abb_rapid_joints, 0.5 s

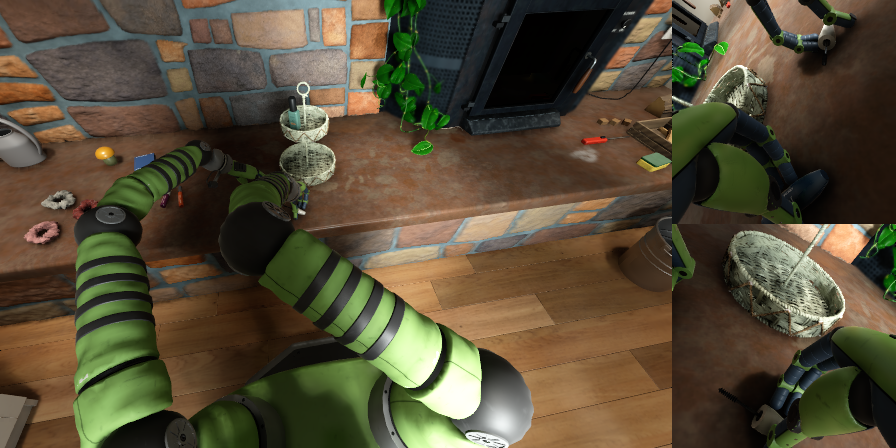R joints -61 80 -58 87 18 23 51, 700 11 17, -1 0 -100, 87 -48 0, 37, tips 15 15 146, 23 67 144, 6 67 143. L joints 20 74 40 50 -23 51 -96, 843 174 17, 31 0 -95, 0 100 -1, 40, tips 15 -13 146, 23 -68 144, 6 -68 143. Torso joints 75. Camera 47 -11 762, 61 -11 -79, -17 -99 0
T_ROB_R: MoveAbsJ [-60.7,80.3,-57.7,87.3,18.1,23.1,51.0], vmax, fine, tool0;
T_ROB_R: g_MoveTo 37.2;
T_ROB_R: Set_thumb [15.1,15.1,146.5];
T_ROB_R: Set_index [23.1,67.4,144.1];
T_ROB_R: Set_middle [6.0,67.2,143.4];
T_ROB_L: MoveAbsJ [20.2,73.5,40.3,50.2,-23.4,50.6,-95.9], vmax, fine, tool0;
T_ROB_L: g_MoveTo 39.8;
T_ROB_L: Set_thumb [15.0,-13.4,146.4];
T_ROB_L: Set_index [22.9,-67.9,143.7];
T_ROB_L: Set_middle [6.2,-68.5,143.2];
Set_torso [75.4];

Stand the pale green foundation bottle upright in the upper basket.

T_ROB_R: MoveAbsJ [-60.9,80.2,-57.9,87.4,18.0,23.2,51.0], vmax, fine, tool0;
T_ROB_R: g_MoveTo 37.4;
T_ROB_R: Set_thumb [15.1,14.3,145.9];
T_ROB_R: Set_index [23.1,66.4,144.2];
T_ROB_R: Set_middle [6.0,66.7,143.4];
T_ROB_L: MoveAbsJ [20.0,73.4,40.2,50.1,-23.5,50.7,-95.8], vmax, fine, tool0;
T_ROB_L: g_MoveTo 39.5;
T_ROB_L: Set_thumb [15.1,-14.4,146.4];
T_ROB_L: Set_index [23.3,-68.1,143.8];
T_ROB_L: Set_middle [6.2,-68.4,143.3];
